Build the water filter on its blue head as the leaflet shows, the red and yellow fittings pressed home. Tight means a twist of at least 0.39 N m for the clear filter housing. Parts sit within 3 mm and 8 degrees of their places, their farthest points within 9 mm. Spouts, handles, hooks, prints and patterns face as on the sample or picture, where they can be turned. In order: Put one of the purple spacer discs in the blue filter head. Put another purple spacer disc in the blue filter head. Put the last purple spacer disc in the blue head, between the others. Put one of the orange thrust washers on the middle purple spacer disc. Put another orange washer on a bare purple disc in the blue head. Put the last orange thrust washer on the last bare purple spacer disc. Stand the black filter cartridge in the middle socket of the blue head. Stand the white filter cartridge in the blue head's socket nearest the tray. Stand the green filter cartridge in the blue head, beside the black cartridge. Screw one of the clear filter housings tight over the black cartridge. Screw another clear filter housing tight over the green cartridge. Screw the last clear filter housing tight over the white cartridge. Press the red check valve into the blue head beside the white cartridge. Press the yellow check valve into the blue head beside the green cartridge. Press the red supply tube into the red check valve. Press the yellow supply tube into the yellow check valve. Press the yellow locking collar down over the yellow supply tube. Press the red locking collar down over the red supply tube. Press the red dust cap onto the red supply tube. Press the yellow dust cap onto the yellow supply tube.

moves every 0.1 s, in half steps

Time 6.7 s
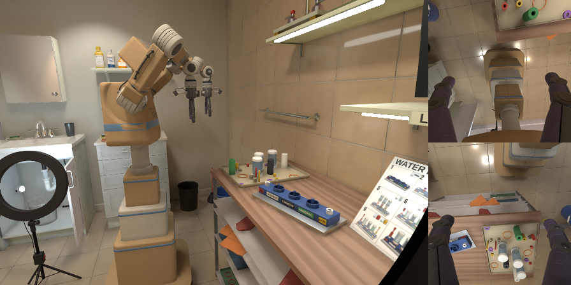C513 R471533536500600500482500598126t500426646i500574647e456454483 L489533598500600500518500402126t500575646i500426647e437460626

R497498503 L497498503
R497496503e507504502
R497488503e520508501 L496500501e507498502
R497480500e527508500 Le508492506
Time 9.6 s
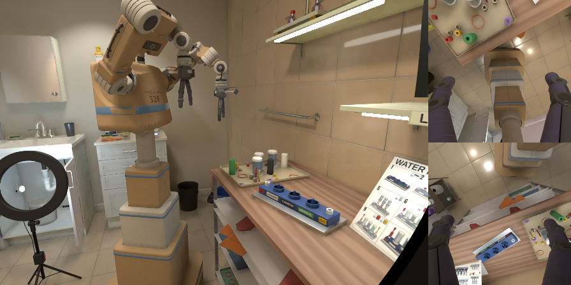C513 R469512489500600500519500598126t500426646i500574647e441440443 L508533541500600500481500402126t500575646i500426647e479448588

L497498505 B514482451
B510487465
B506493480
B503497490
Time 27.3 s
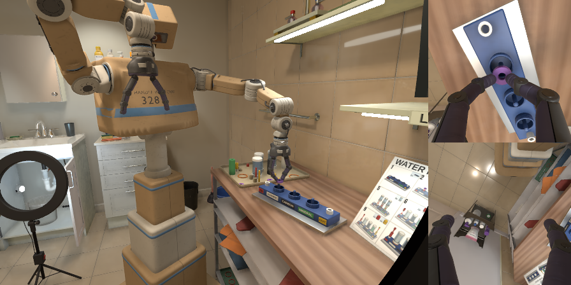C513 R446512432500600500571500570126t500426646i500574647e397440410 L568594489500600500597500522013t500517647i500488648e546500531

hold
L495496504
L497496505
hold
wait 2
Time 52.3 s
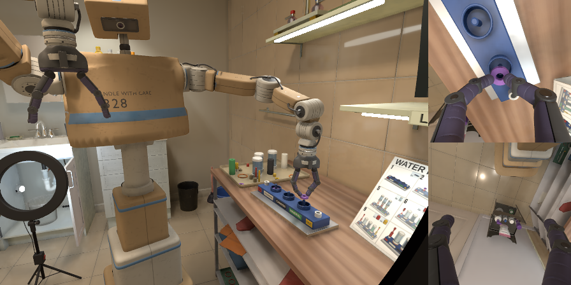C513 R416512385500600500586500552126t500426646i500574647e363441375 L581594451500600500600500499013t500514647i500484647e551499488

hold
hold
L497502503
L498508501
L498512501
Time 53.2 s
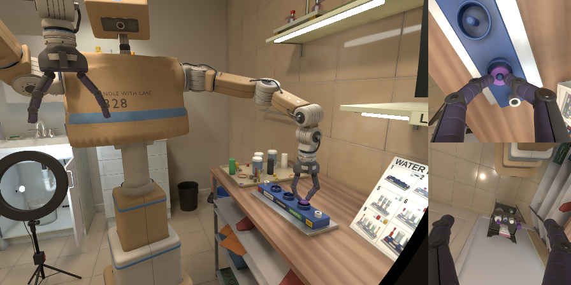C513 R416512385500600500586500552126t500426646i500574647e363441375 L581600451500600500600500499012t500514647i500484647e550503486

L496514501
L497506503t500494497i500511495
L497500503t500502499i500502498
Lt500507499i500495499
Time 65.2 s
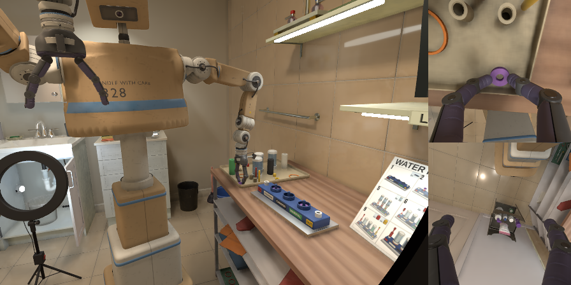C513 R416504385500600500586500552126t500426646i500574647e363432375 L532616535500600501541501409019t500518646i500482647e543491541

Lt500495500i500505500
Lt500494499i500507499
Lt500494499i500507499
Lt500494500i500507499
Lt500497499i500506498
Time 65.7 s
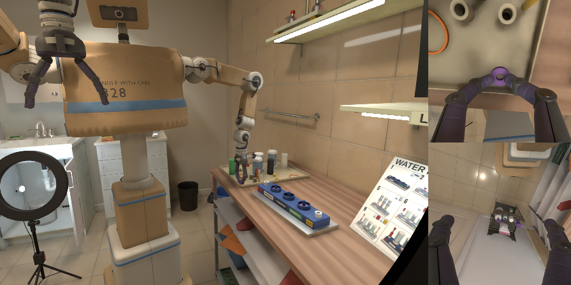C513 R416504385500600500586500552126t500426646i500574647e363432375 L532615535500600501541501409013t500514647i500485648e543490541

Lt500494497i500511496
Lt500491495i500516493
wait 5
L499496498
L499488498
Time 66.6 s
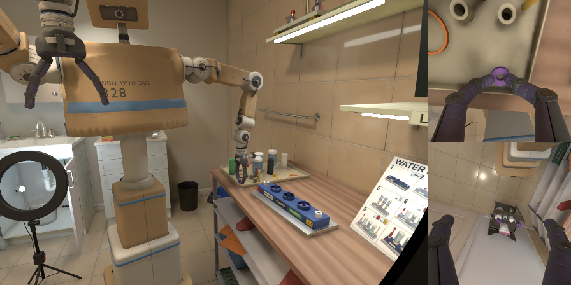C513 R416504385500600500586500552126t500426646i500574647e363432375 L532615535500600501541501409013t500515646i500485647e543490541

L498476501
L496466501
L496466501
L497472500
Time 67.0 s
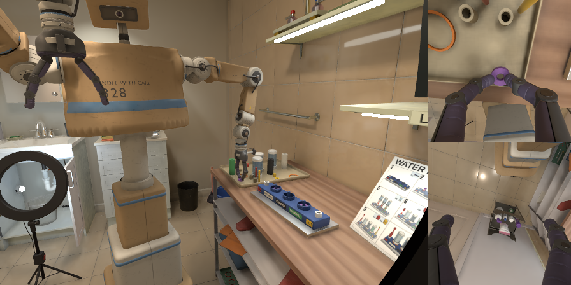C513 R416504385500600500586500552126t500426646i500574647e363432375 L532610535500600501541501409013t500515646i500485647e543485542

L498484501
L498492501
hold
hold
L500484497
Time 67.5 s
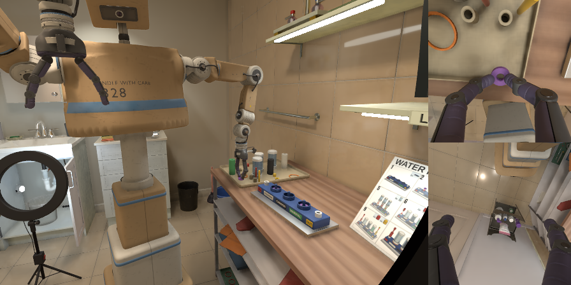C513 R416504385500600500586500552126t500426646i500574647e363432375 L532608535500600501541501409013t500515646i500485647e543483542

L505470490
L519454470
L530448447
L544450426
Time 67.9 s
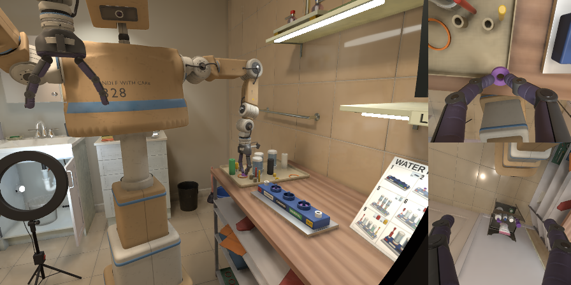C513 R416504385500600500586500552126t500426646i500574647e363432375 L537600527500600501541500409013t500515646i500485647e543477543

L554458413
L560468408500498500500
L561476406
L559480406
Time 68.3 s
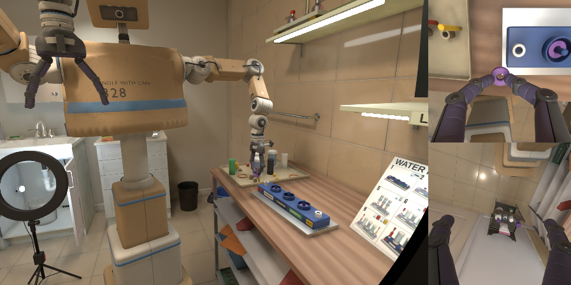C513 R416504385500600500586500552126t500426646i500574647e363432375 L549594508500600500542500409013t500515646i500485647e544478541

L559482406
L559486406500498500500
L562488403
L560490405
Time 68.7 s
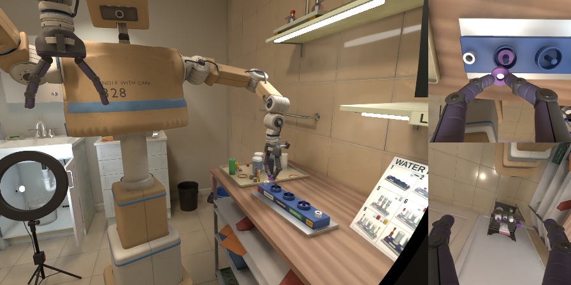C513 R416504385500600500586500552126t500426646i500574647e363432375 L562592488499600500543500410013t500515646i500485647e547490532

L560490405
L549494417
L540500430e509528420
L526510456
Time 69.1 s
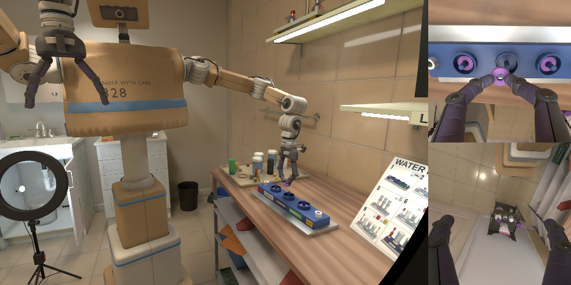C513 R416504385500600500586500552126t500426646i500574647e363432375 L572592472499600500543500410013t500515646i500485647e550499516

L513514481
L502512496
hold
hold
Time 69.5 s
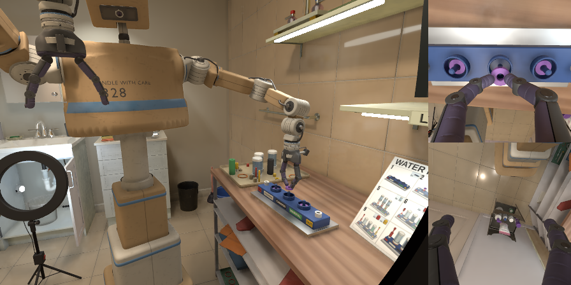C513 R416504385500600500586500552126t500426646i500574647e363432375 L574594471500600500543500410013t500515646i500485647e550501512

hold
L496502501
L494510502
L495514504
L497516503500500497500
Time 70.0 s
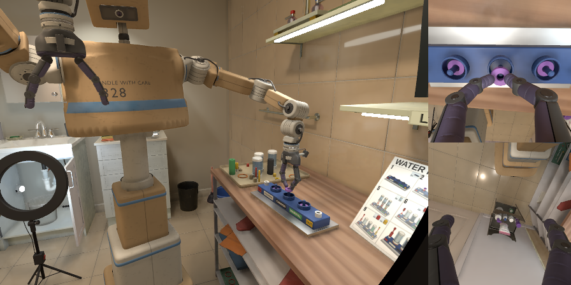C513 R416504385500600500586500552126t500426646i500574647e363432375 L573596471500600500543500410013t500515646i500485647e550502512

L497518500
L497522500
L497520503
L496516501i500515494
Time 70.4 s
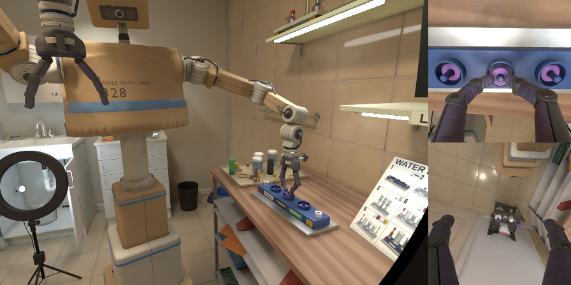C513 R416504385500600500586500552126t500426646i500574647e363432375 L573601471501600500543500410013t500515646i500485647e549504510

L498506501t500494497i500510495
L498500501t500501499i500501498
Lt500506500i500495499
Lt500507500i500493500
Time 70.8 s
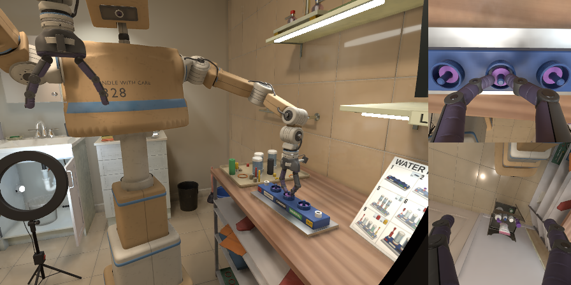C513 R416504385500600500586500552126t500426646i500574647e363432375 L574602471501600500543500410014t500516646i500485646e549505510

hold
Lt500503500
hold
Lt500502501
Lt500503501i500497501
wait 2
